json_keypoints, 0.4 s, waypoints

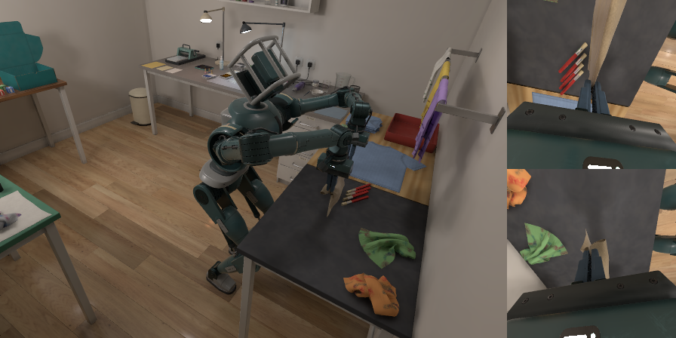R 430 -136 962, 6 5 -100, -100 0 -6, 3. L 428 107 961, 4 -5 -100, -100 1 -4, 5. Base. Camera 576 -1010 1592, -39 73 -57, 86 50 6
{"right": {"points": [423.5, -142.1, 1081.5, 441.9, -135.9, 962.6, 418.8, -135.8, 961.2]}, "left": {"points": [423.6, 112.7, 1080.6, 415.9, 107.1, 960.3, 441.0, 106.8, 961.3]}, "base": [0.0, 0.0, 0.000]}

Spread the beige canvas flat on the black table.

{"right": {"points": [414.8, -202.8, 1080.9, 434.2, -197.4, 962.1, 414.2, -197.3, 960.6]}, "left": {"points": [413.8, 52.7, 1080.0, 409.8, 46.9, 959.6, 433.7, 46.7, 961.2]}, "base": [-0.1, 0.0, 0.000]}
